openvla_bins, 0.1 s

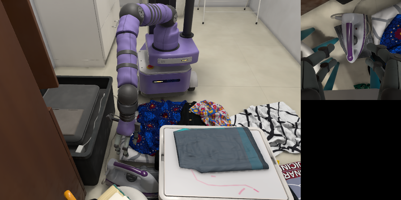R -98 193 922, -7 85 53, 34 -48 81, 64, tips 19 -40 147, 18 40 146, -18 40 146, -18 -40 146. Camera 1005, -1 -76 -65

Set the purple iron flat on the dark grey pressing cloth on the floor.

done
